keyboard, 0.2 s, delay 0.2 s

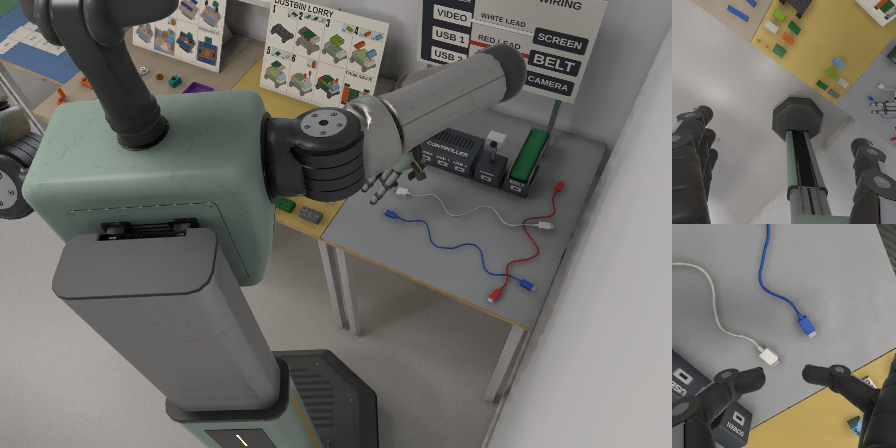R 68 1119 918, -4 100 1, -89 -3 -46, 31, tips 0 -25 129, 23 102 130, 0 23 131, -23 102 130. L -490 551 991, 0 100 0, 100 0 0, 126, tips 0 76 145, 23 -74 147, 0 -74 147, -23 -74 147. Base. Camera 1938, -8 81 58, 100 10 0

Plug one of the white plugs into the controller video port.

R> x1 B 5 -10 1.0
